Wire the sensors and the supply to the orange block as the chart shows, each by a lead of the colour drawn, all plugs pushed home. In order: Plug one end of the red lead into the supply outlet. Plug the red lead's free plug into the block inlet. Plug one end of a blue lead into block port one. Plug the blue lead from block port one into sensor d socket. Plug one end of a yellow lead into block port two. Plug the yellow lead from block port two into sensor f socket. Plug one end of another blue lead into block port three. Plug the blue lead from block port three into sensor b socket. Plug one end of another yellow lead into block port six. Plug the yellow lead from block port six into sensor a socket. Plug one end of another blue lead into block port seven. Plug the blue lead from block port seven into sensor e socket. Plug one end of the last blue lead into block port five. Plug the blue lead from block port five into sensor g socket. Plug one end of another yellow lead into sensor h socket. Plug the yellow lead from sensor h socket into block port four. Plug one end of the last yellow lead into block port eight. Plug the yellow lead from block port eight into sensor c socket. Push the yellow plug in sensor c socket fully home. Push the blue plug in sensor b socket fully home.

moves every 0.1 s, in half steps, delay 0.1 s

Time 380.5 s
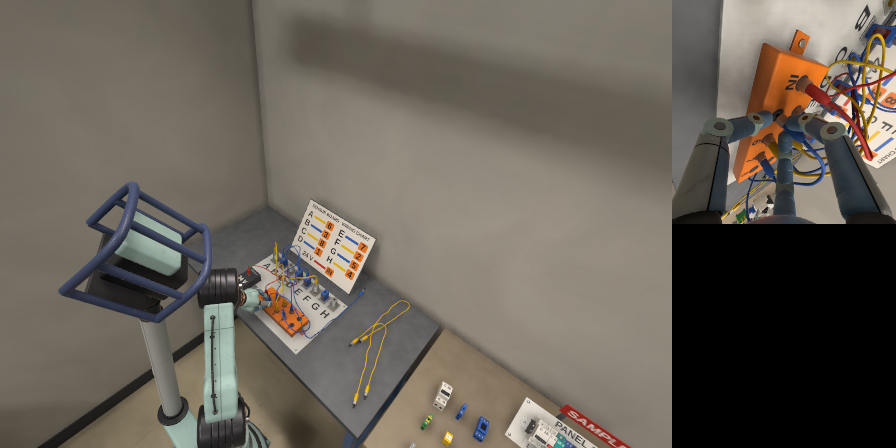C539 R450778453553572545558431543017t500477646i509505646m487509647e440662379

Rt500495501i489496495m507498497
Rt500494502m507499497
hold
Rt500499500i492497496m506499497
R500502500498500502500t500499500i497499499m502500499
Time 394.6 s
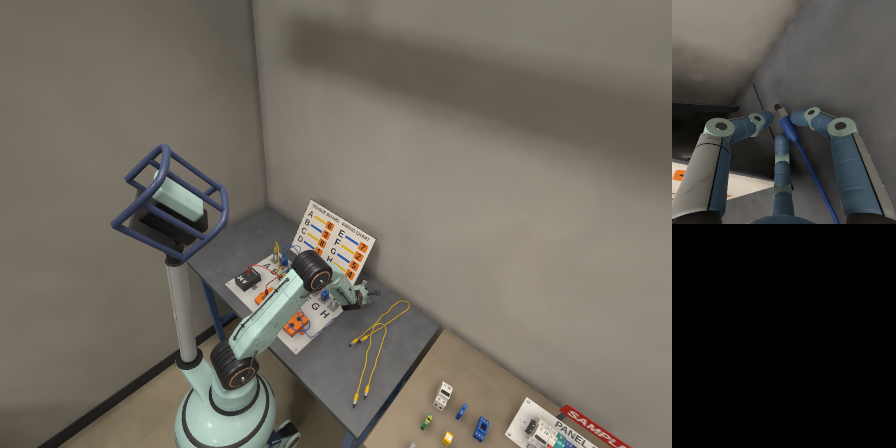C539 R559790482532564570474577441025t500478646i518507646m482507646e500677411

Ri483495495m516494495
Ri485495495
Ri491500496m510500496
Ri492502497m509502497
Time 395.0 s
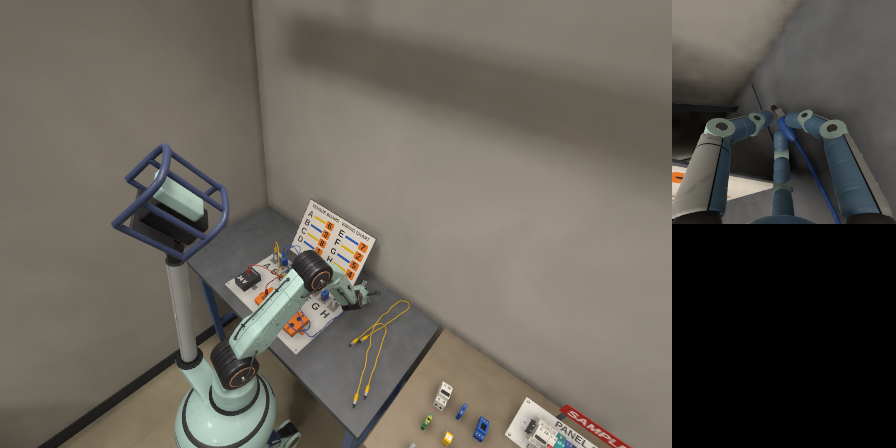C539 R559790482531564570474576441017t500477647i513503646m488503646e500677411

Ri492503497
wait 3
Ri492502498
hold
hold
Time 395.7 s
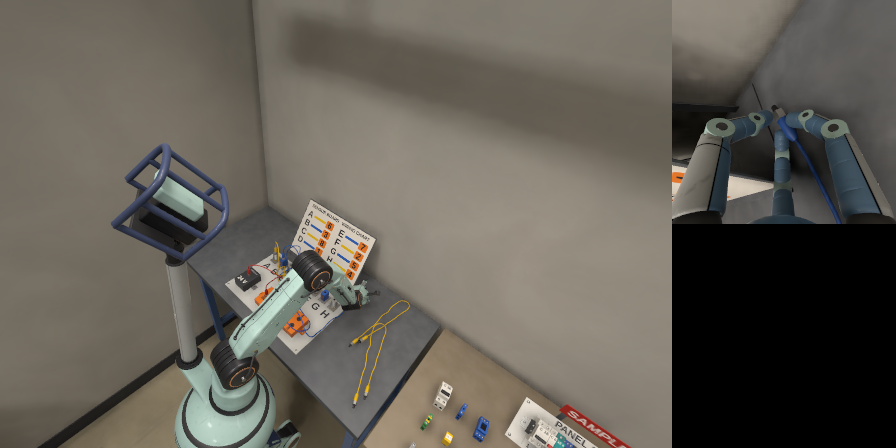C539 R559790482531564570474577441017t500477647i513503646m488504646e500677411

R500492500
R500478500
R500460500
R500444500
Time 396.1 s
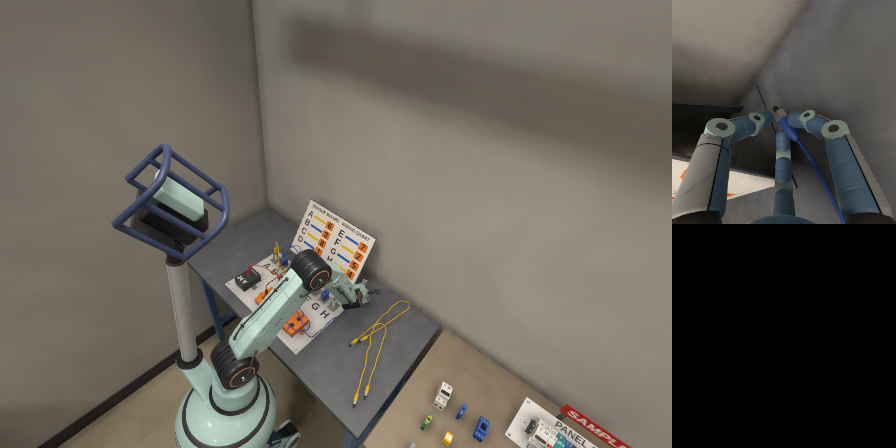C539 R559786482531564570474576441018t500477647i514506647m489506646e498674409

R500430500494498501500
R500424500487496502500
R500428500485494503500
R498436500483492503500
